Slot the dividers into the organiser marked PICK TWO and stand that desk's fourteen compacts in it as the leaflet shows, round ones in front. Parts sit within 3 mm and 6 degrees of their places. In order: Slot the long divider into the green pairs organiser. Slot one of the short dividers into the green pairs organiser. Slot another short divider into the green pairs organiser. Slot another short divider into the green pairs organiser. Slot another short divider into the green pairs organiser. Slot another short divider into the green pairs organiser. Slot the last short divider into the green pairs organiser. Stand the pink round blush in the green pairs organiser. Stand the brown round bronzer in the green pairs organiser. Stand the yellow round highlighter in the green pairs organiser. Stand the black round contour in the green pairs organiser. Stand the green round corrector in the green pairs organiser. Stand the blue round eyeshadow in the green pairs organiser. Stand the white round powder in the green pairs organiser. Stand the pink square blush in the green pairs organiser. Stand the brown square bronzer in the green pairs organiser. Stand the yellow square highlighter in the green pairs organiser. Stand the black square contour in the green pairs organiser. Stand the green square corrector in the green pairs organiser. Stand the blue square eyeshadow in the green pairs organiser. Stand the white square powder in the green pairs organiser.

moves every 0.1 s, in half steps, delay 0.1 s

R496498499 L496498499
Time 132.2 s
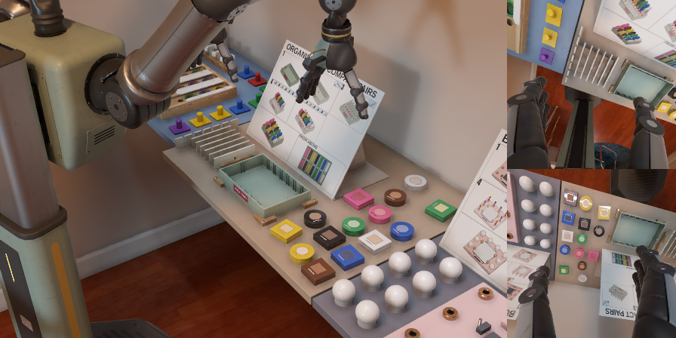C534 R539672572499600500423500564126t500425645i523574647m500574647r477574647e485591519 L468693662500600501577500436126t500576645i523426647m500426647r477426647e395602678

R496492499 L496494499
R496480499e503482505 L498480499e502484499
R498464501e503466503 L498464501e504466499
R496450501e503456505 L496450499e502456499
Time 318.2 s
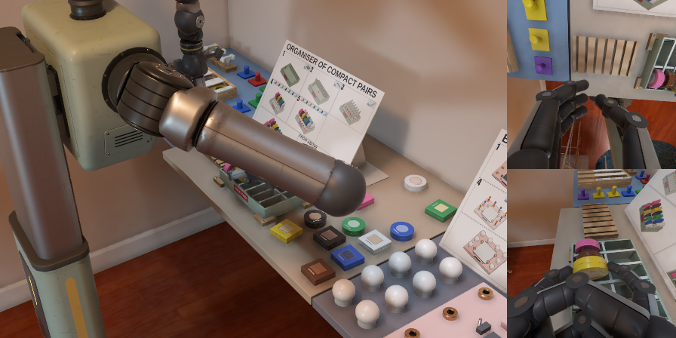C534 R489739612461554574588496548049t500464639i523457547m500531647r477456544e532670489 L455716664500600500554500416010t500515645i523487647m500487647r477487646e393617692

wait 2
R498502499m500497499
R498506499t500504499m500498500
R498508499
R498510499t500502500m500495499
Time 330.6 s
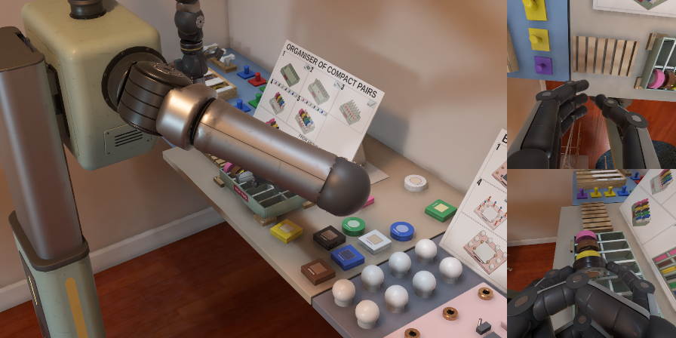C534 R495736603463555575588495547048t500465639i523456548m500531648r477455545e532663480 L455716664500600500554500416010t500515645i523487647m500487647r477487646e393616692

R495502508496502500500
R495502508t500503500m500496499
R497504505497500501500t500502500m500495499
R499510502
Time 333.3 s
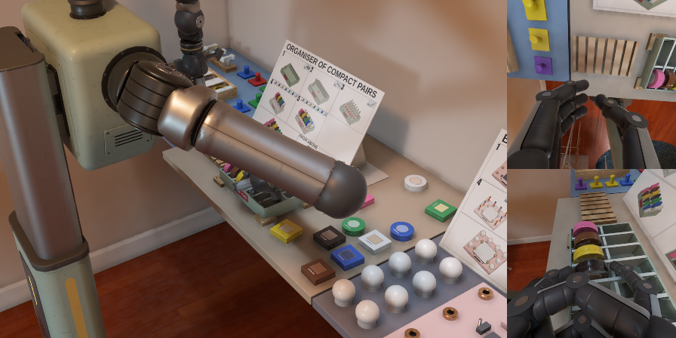C534 R493744606463557574588497547054t500464638i523456548m500536648r477455545e532668485 L455716664500600500554500416010t500515645i523487647m500487647r477487646e393616692

Ri500501500m500501499
Rt500501500i500501500
Ri500500499m500502500
Rm500502500
Rm500502500
hold
Rm500502500
Rt500500501
R498486499499498497500t500499502
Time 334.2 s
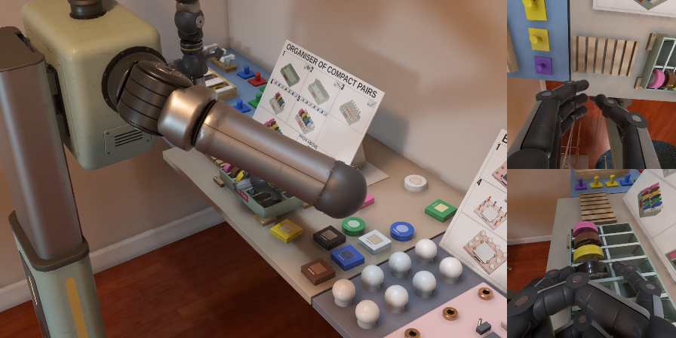C534 R493744606463557574588497547057t500465638i523456548m500540647r477455545e532668485 L455716664500600500554500416010t500515645i523487647m500487647r477487646e393616692

R499466497497496493500
R505456496494494487500t500499501
R512460491492492483500e518458509
R523468486489488479500
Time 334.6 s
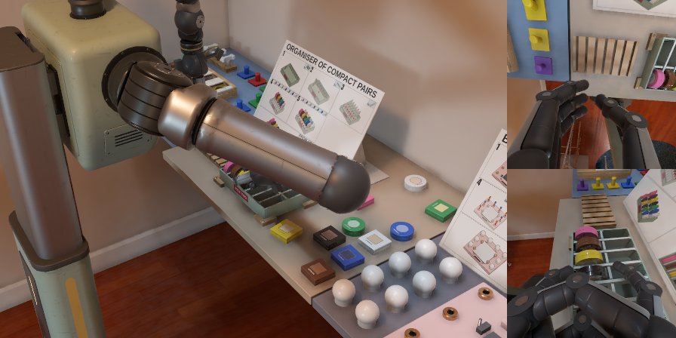C534 R494738605464560571587493549059t500464640i523456548m500541647r477455545e534664485 L455716664500600500554500416010t500515645i523487647m500487647r477487646e393616692

R535478477485484474500
R551490468482480465500
R565498460477474457500
R572500456473472453500
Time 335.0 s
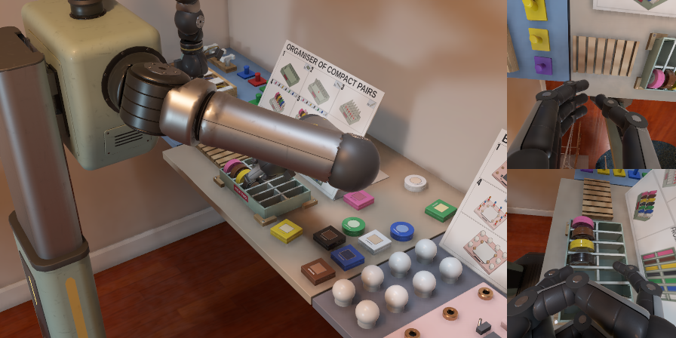C534 R502734601470574561578482560059t500464640i523456548m500541647r477455545e537654487 L455716664500600500554500416010t500515645i523487647m500487647r477487646e393616692

R575500455472472450500e517442537
R575502455472472450500
R575502455472472450500
R574504454473472453500
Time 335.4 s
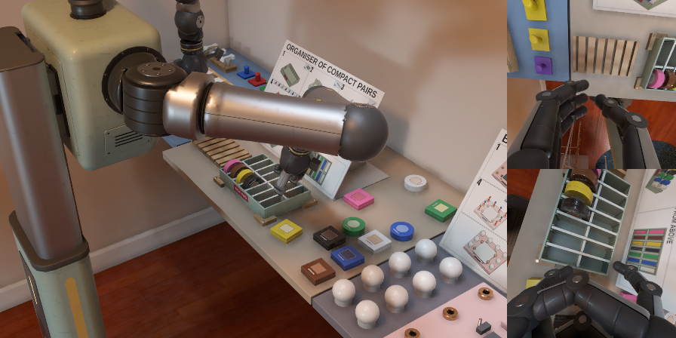C534 R518735591490591541554471579059t500464640i523456548m500541647r477455545e540643493 L455716664500600500554500416010t500515645i523487647m500487647r477487646e393616692

R574504454472472450500
R574504454472472450500e507470538
R572506453472470450500e504476535
R571506455474472451500e504488528
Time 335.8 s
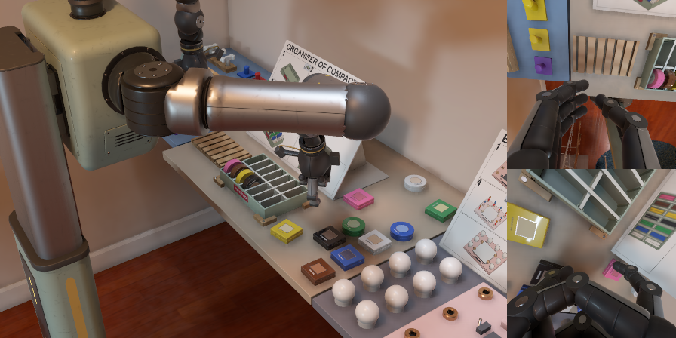C534 R536736581517596523525473593059t500464640i523456548m500541647r477455545e542636499 L455716664500600500554500416010t500515645i523487647m500487647r477487646e393616692

R572506453474472451500e501492524
R560504460477476457500
R542504470484484469500
R526504481489490479500
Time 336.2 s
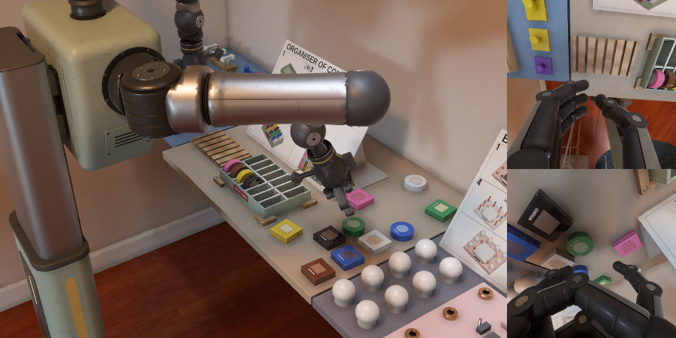C534 R551737571546588513498486599059t500464640i523456548m500541647r477455545e542634503 L455716664500600500554500416010t500515645i523487647m500487647r477487646e393617692

R514502490493494489500
R505500496
R500500496
R499500497501500498500
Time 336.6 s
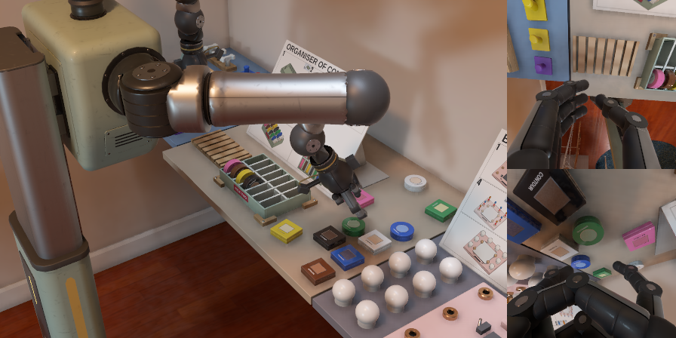C534 R556738569553584511491492599059t500464640i523456548m500541647r477455545e542634504 L455716664500600500554500416010t500515645i523487647m500487647r477487646e393617692

hold
hold
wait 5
R498500499
hold
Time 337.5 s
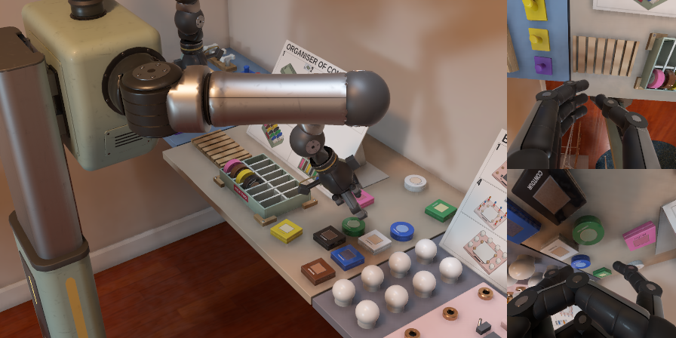C534 R556738569554583511491492599059t500464640i523456548m500541647r477455545e542635504 L455716664500600500554500416010t500515645i523487647m500487647r477487646e393617692

hold
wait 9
R499498497
hold
hold
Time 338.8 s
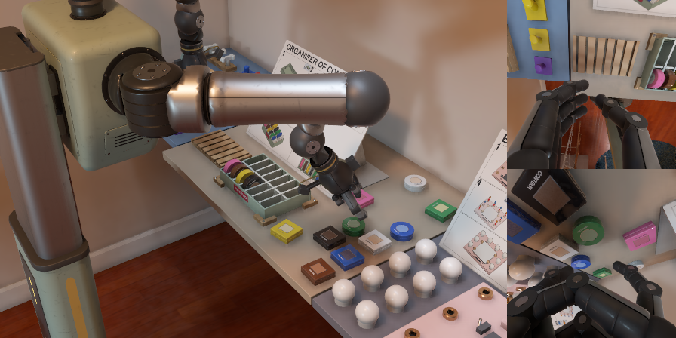C534 R556738569554583511491492599059t500464640i523456548m500541647r477455545e542635504 L455716664500600500554500416010t500515645i523487647m500487647r477487646e393617692

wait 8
R495506497500498500500
R490514496500494500500
R482526496500490500500
R477536495500486500500
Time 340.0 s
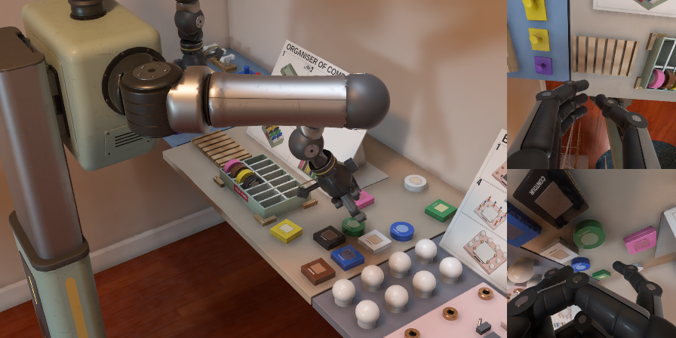C534 R555740569554583513488492599059t500464640i523456548m500541647r477455545e542636503 L455716664500600500554500416010t500515645i523487647m500487647r477487646e393617692

R479542496500488500500
R483542497500490500500
R489536498e497532489
R497528498e497532486
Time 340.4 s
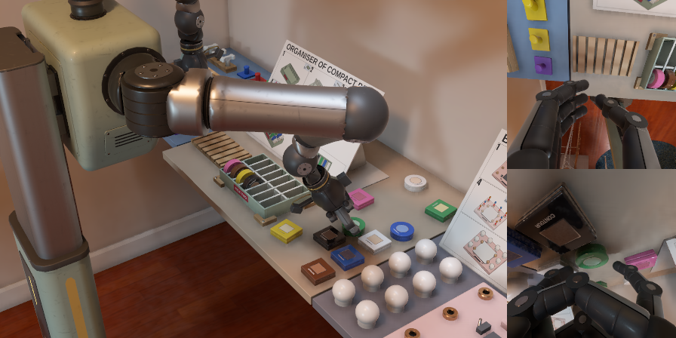C534 R551750568552584517480493598059t500464640i523456548m500541647r477455545e542641502 L455716664500600500554500416010t500515645i523487647m500487647r477487646e393617692

R498518499
R498510499
R497504501
R498502499
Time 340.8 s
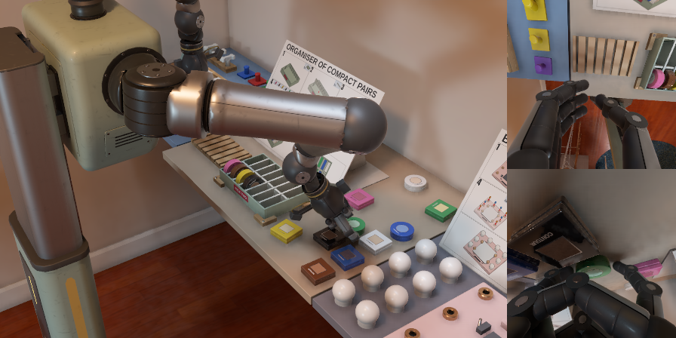C534 R550753568552584517480493598059t500464640i523456548m500541647r477455545e541646500 L455716664500600500554500416010t500515645i523487647m500487647r477487646e393617692

hold
Rt500502498
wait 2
Rt500503499m500490500
Rt500502500m500487500
Rt500501501
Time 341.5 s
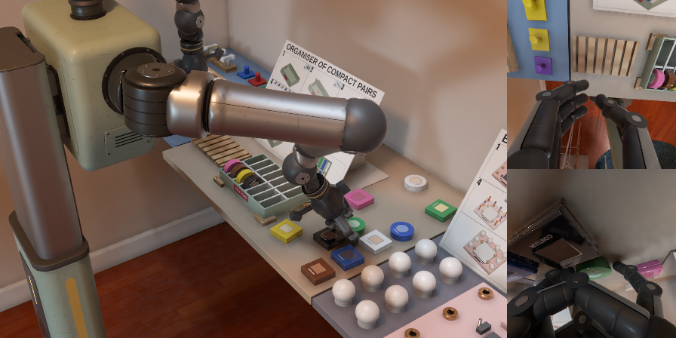C534 R550754568552584517480493598055t500466638i523456548m500539647r477455545e541646500 L455716664500600500554500416010t500515645i523487647m500487647r477487646e393617692

Rt500502500m500489499
Rt500505499m500485497
hold
hold
Rm500488498
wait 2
R498480499502502504500
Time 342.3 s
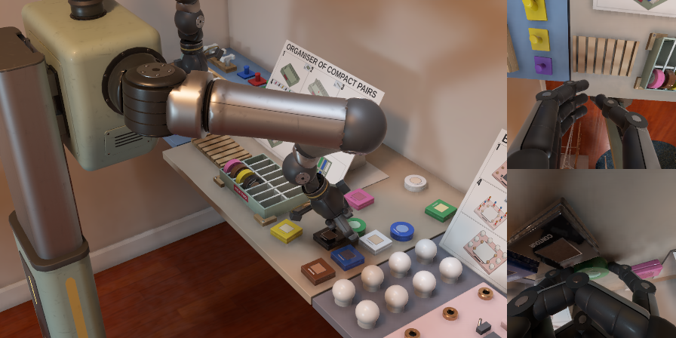C534 R550754568552584517480493598048t500466639i523456548m500532647r477455545e541646500 L455716664500600500554500416010t500515645i523487647m500487647r477487646e393617692

R497460501505504508500
R491450504507506511500
R479454508508510514500
R457460523507512519500e506480518
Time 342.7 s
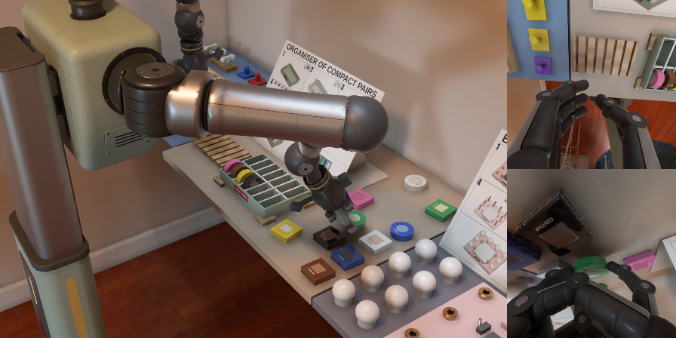C534 R550747569548586518483489598048t500466639i523456548m500532648r477455545e541643497 L455716664500600500554500416010t500515645i523487647m500487647r477487646e393617692

R435470537510512522500e506482536
R415474549513518529500
R402476555516524538500
R413478549519526545500
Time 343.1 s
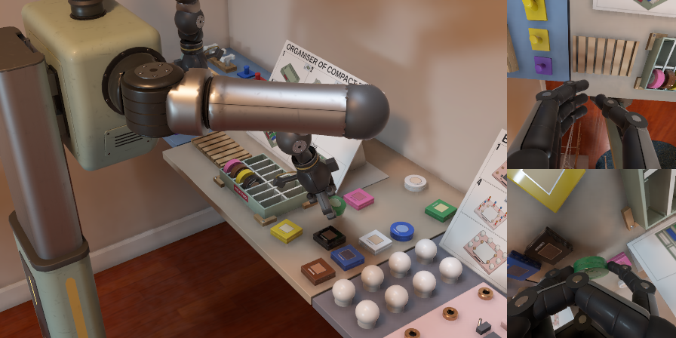C534 R536740576535591521497479598048t500466639i523456548m500532648r477455545e542639502 L455716664500600500554500416010t500515645i523487647m500487647r477487646e393617692

R424482542521528549500
R438486532523528550500
R445488527525528551500e492518453
R454490525525530551500
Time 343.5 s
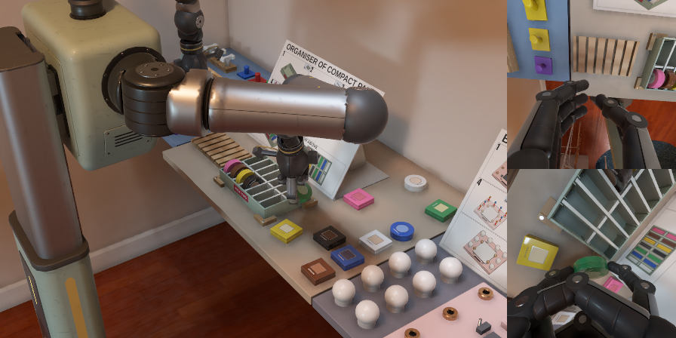C534 R519736586508595530526469592048t500466639i523456548m500532648r477455545e541642500 L455716664500600500554500416010t500515645i523487647m500487647r477487646e393617692

R457490523526530549500
R460492522524528548500
R461494521523528550500
R462496519525530551500
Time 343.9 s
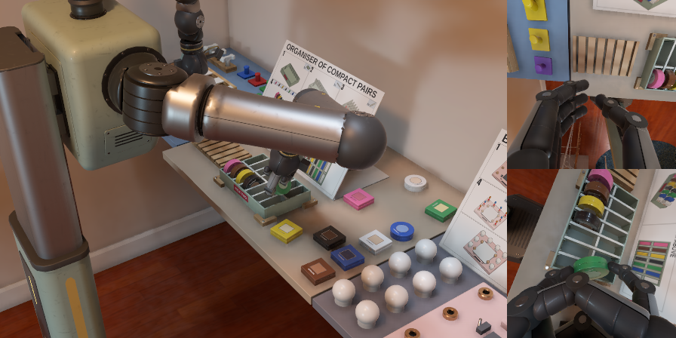C534 R508734592482587547556470577048t500466639i523456548m500532648r477455545e539648489 L455716664500600500554500416010t500515645i523487647m500487647r477487646e393616692

R463498517524530548500
R467504515524528545500
R471508513522526544500
R481508507518520532500
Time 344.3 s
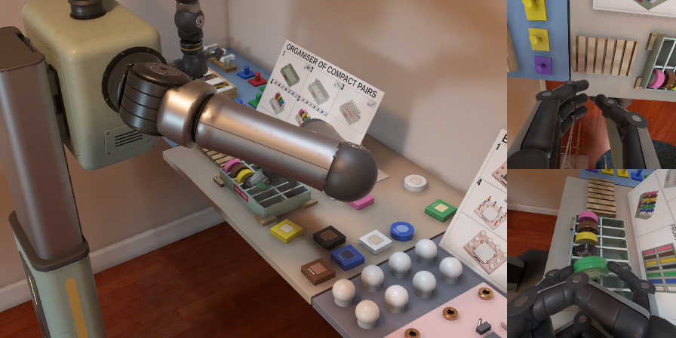C534 R500734597466568565580484558048t500466639i523456548m500532648r477455545e534657479 L455716664500600500554500416010t500515645i523487647m500487647r477487646e393616692

R492508502512512519500e490516486
R496506500506506509500
R498504499502504504500
R497502498502502504500
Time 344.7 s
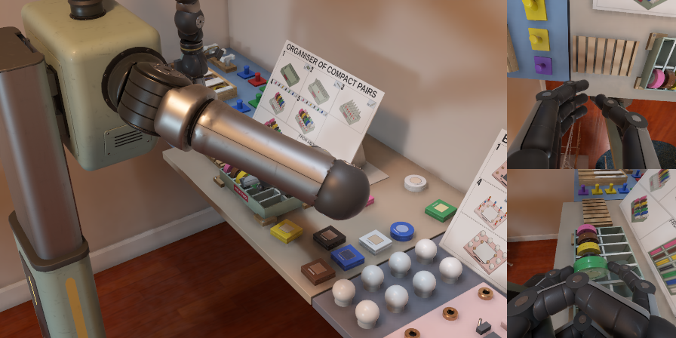C534 R498735598463556574587494548048t500466639i523456548m500532648r477455545e531662476 L455716663500600500554500416010t500515645i523487647m500487647r477487646e393617692

R498500499
hold
R498500499
hold
hold
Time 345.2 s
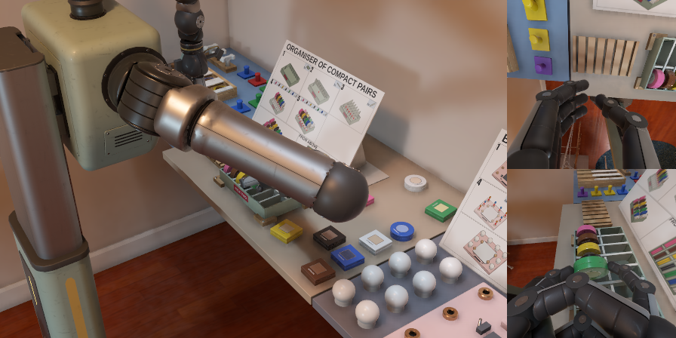C534 R497736598463554575588495547048t500466639i523456548m500532648r477455545e531662475 L455716664500600500554500416010t500515645i523487647m500487647r477487646e393617692

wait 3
R500502500499500502500t500503499m500492499
R502504501
R502508501
R502514501497500501500
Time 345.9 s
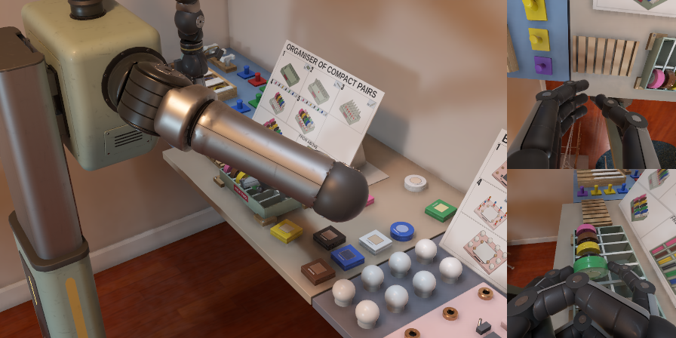C534 R498736598462554575588496548049t500465639i523456548m500532648r477455545e531663476 L455716664500600500554500416010t500515645i523487647m500487647r477487646e393617692

R499520502m500493499
R497524501
R498522499
R498516499
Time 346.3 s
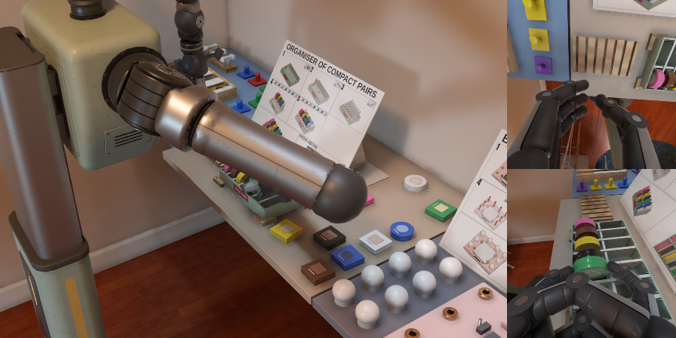C534 R498741599462555574588497548049t500465639i523456548m500532648r477455545e531665478 L455716664500600500554500416010t500515645i523487647m500487647r477487646e393617692

R497510498
R497506498
R498502499
hold
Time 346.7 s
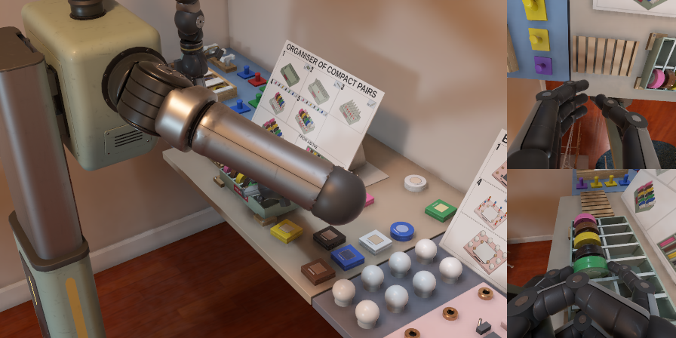C534 R497744599462555574588497548049t500465639i523456548m500532648r477455545e531666478 L455716664500600500554500416010t500515645i523487647m500487647r477487646e393617692

hold
Rt500500499m500503500
hold
Rt500499500m500503500
R498500499t500500499i500500499m500503500
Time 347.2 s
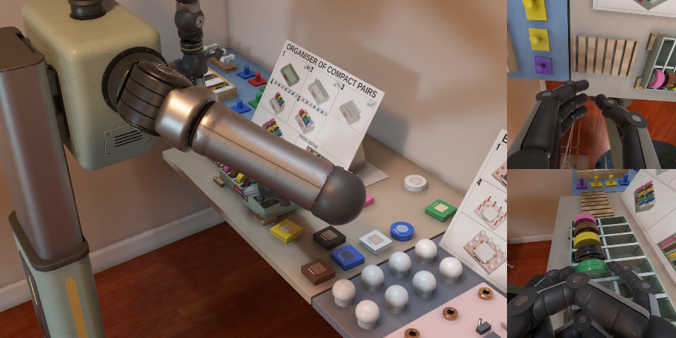C534 R497744599462555574588497548051t500465638i523456548m500534648r477455545e531666478 L455716664500600500554500416010t500515645i523487647m500487647r477487646e393617692

Rt500501500i500500499m500502500
Ri500501500m500501499
Rt500501500i500501500m500501499
Ri500501500
Ri500500499m500502500
Ri500500499m500502500
Rm500502500
Rm500502500
Rt500498502m500503500
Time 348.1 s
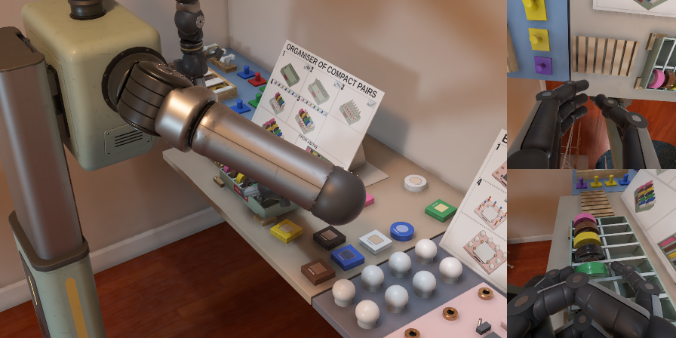C534 R497744599462555574588497548054t500466638i523456548m500538647r477455545e531667478 L455716664500600500554500416010t500515645i523487647m500487647r477487646e393617692

R499498497503502499500
R499498497503504499500
R498498496501506498500t500499501
R499498497502506497500t500500501
R498500499
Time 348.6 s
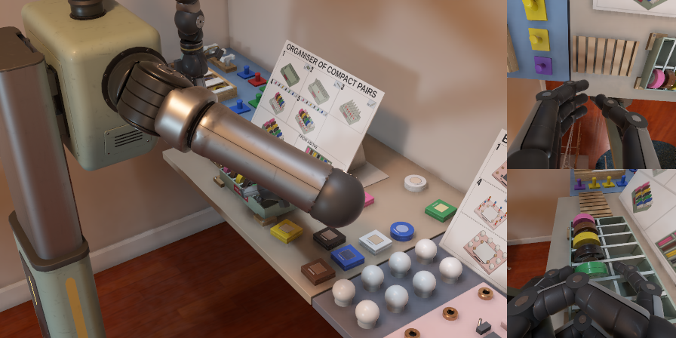C534 R497744599464555576589496545059t500464640i523456548m500540647r477455545e530667477 L455716664500600500554500416010t500515645i523487647m500487647r477487646e393617692

R498500499501502498500
hold
R497498498500502500500t500502498
Rt500501498
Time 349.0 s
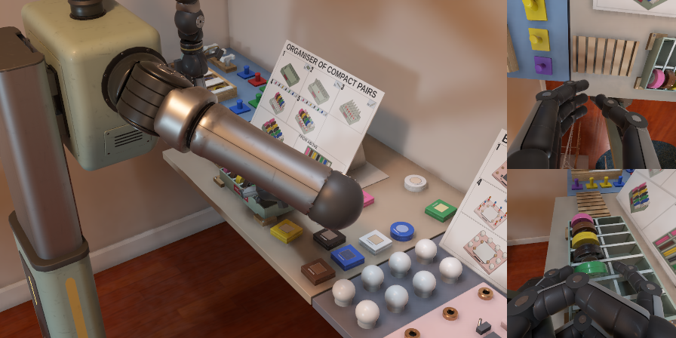C534 R498744599466554577590494543059t500464640i523456548m500540647r477455545e529667476 L455716664500600500554500416010t500515645i523487647m500487647r477487646e393617692

Rt500501498
R501500498
hold
Rt500505499m500491500
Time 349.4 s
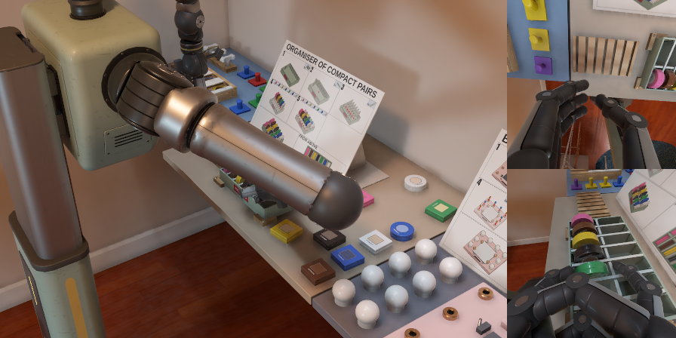C534 R497744598467554577590495543057t500465638i523456548m500540647r477455545e529667476 L455716664500600500554500416010t500515645i523487647m500487647r477487646e393617692

R498498499t500504500m500487500
Rt500503501m500487500
hold
Rt500501501m500495499
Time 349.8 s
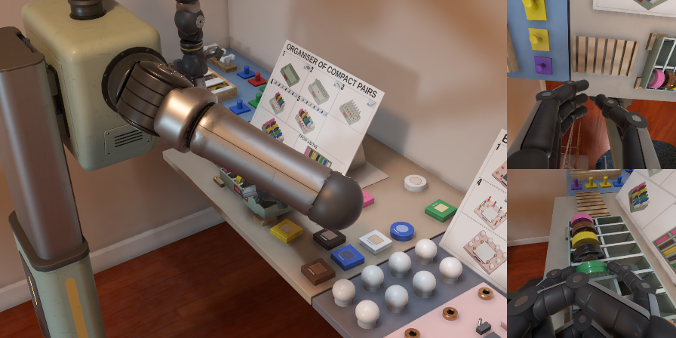C534 R498744598467554577590495543044t500468638i523456548m500530647r477455545e529667476 L455716664500600500554500416010t500515645i523487647m500487647r477487646e393617692

Rt500503499m500493498
Rm500491498
Rm500490497
Rm500489497
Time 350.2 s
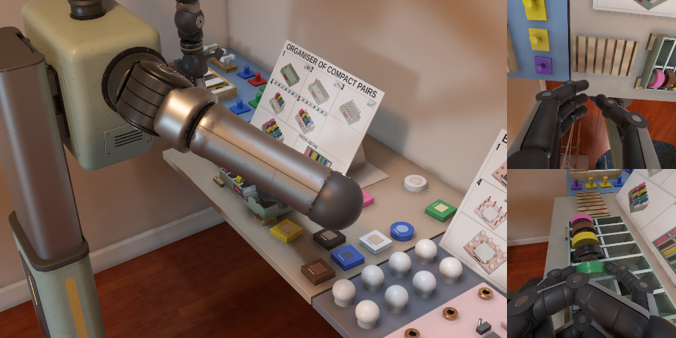C534 R498744599467554577590495543041t500468639i523456548m500527647r477455545e529667476 L455716664500600500554500416010t500515645i523487647m500487647r477487646e393617692

Rm500488497
Rm500488497
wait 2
R496500500500498500500t500502499m500500501
R497500501500494500500
R499498502500494500500m500499500
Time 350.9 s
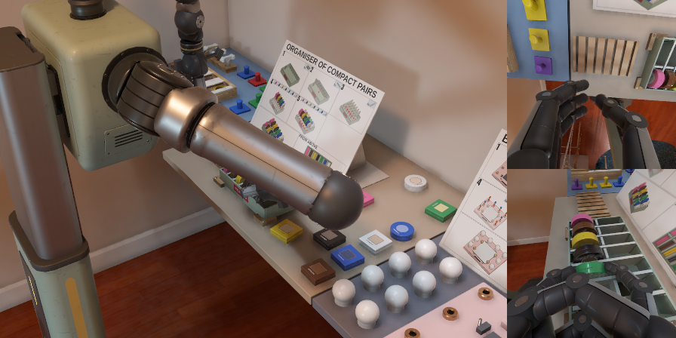C534 R497744599466554577590495544042t500468638i523456548m500528647r477455545e529667476 L455716664500600500554500416010t500515645i523487647m500487647r477487646e393617692

R498498503500496500500t500501500
Rm500497499
hold
hold
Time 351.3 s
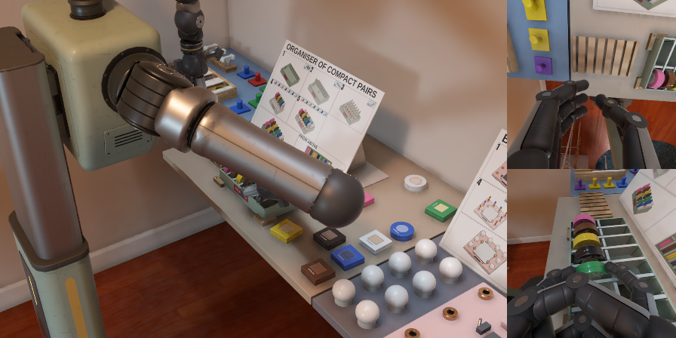C534 R497744599464554576589495546042t500468638i523456548m500528647r477455545e530667478 L455716664500600500554500416010t500515645i523487647m500487647r477487646e393617692

Rt500499500m500503500
hold
hold
Rt500499500i500500499m500503500
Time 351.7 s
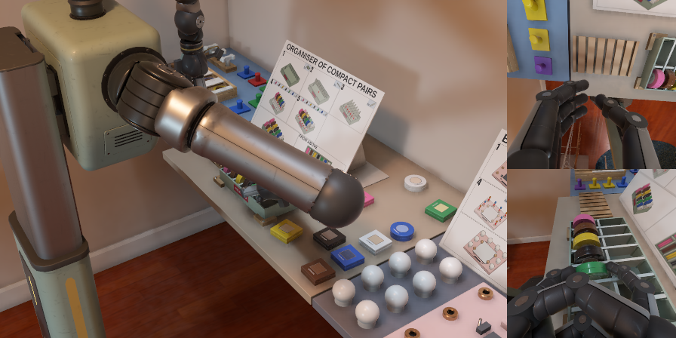C534 R497744599464554576589495546045t500468638i523456548m500530647r477455545e530667478 L455716664500600500554500416010t500515645i523487647m500487647r477487646e393617692

Ri500500499
Rt500499500i500501500m500503500
Ri500501500m500503500
Ri500501500
Ri500500499m500502500
Ri500500499m500502500
Rm500502500
Rm500502500
Rt500497502m500506500
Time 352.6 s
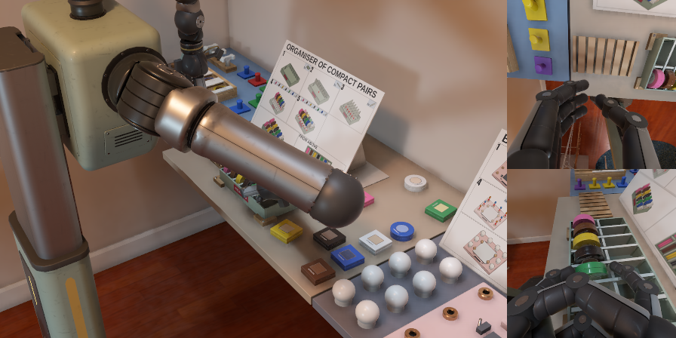C534 R497744599464554576589495546051t500467638i523456548m500536647r477455545e530667478 L455716664500600500554500416010t500515645i523487647m500487647r477487646e393617692

R498488499
R499476497
R500472496
R503476492
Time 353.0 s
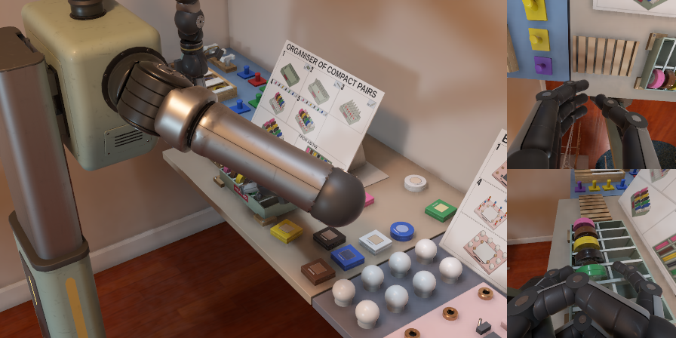C534 R497741599464554576589495546059t500464640i523456548m500541647r477455545e530666477 L455716664500600500554500416010t500515645i523487647m500487647r477487646e393617692

R507480488
R508484484
R511486479e501480484
R513488475
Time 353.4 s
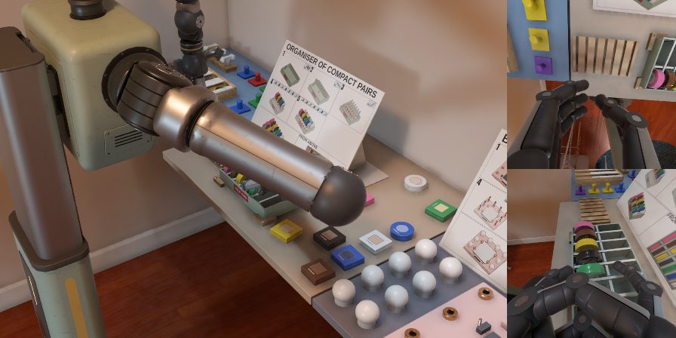C534 R499737596464554576589495546060t500464640i523456548m500541647r477455545e530663474 L455716664500600500554500416010t500515645i523487647m500487647r477487646e393617692

R510492480
R507494485
hold
R500498496
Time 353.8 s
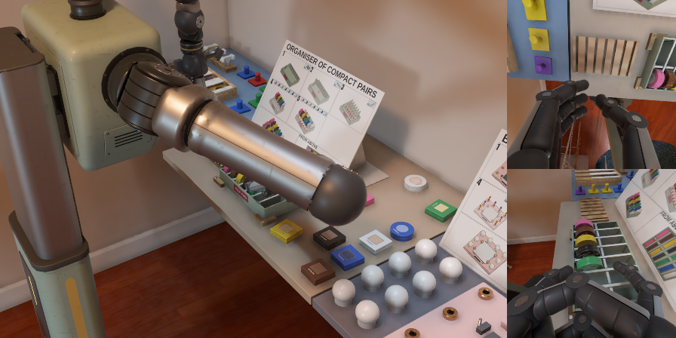C534 R502735593464554576589494546060t500464640i523456548m500541647r477455545e529660470 L455716663500600500554500416010t500515645i523487647m500487647r477487646e393617692

hold
hold
hold
R513498494498494492500
R531498489496488481500
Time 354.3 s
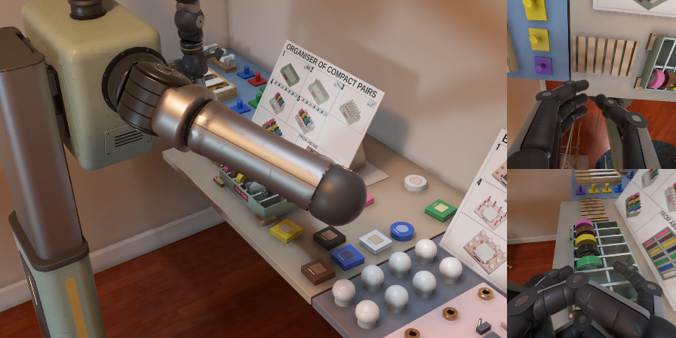C534 R502735593464554576589495546060t500464640i523456548m500541647r477455545e529660470 L455716664500600500554500416010t500515645i523487647m500487647r477487646e393617692

R557498481491478469500
R572500474486472458500
R583498472485468453500
R582500471485466453500
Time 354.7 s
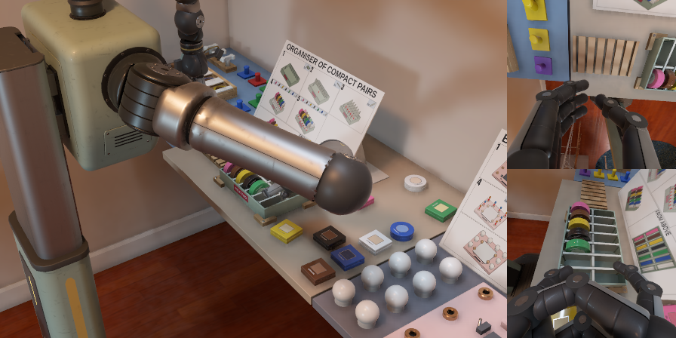C534 R513736589467566567578479559060t500464640i523456548m500541647r477455545e532654472 L455716664500600500554500416010t500515645i523487647m500487647r477487646e393617692

R580498470485468453500e520460529
R579498471483468452500e518460528
R581500473483468452500e517464529
R579502471483468452500
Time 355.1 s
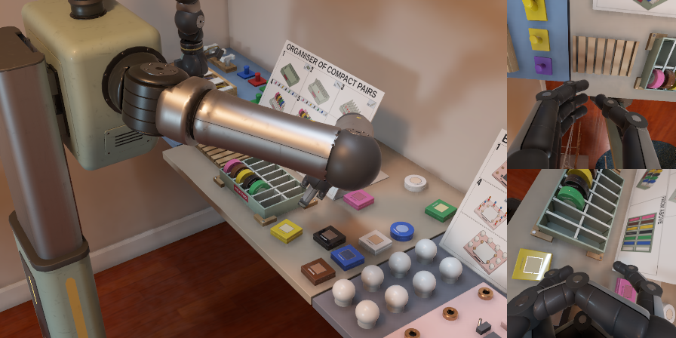C534 R531736582479583552550463578060t500464640i523456548m500541647r477455545e535646476 L455716664500600500554500416010t500515645i523487647m500487647r477487646e393616692

R582500471484468450500
R577500470485468453500
R580500470485468453500
R579500471485468453500
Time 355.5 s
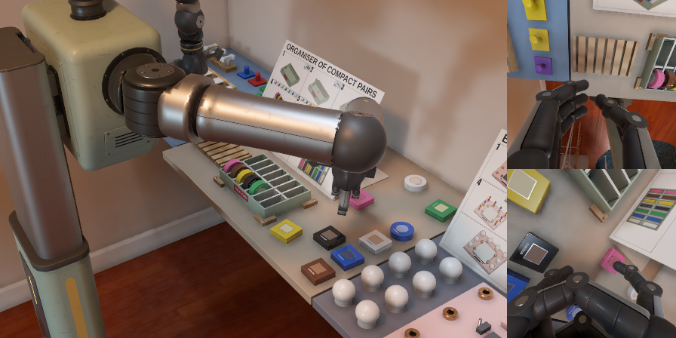C534 R550737576499592539515461591060t500464640i523456548m500541647r477455545e537641480 L455716664500600500554500416010t500515645i523487647m500487647r477487646e393617692

R578502469484468450500
R577502470484468450500e502490501
R577502470485468453500e500492496
R575502471486470454500e497498493
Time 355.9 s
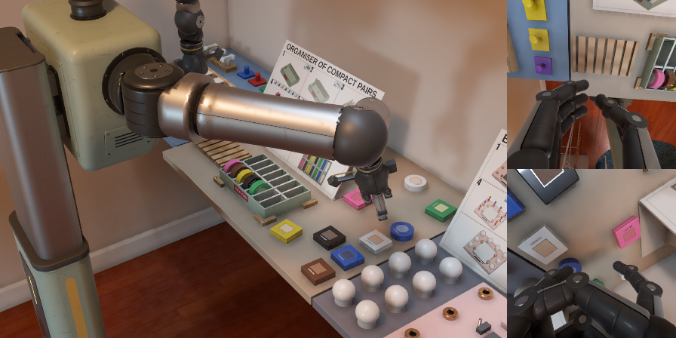C534 R568738569524592532479473594060t500464640i523456548m500541647r477455545e538638480 L455716664500600500554500416010t500515645i523487647m500487647r477487646e393617692

R561502474488476462500
R541500483493484474500
R524500489496490483500
R510500495498494492500
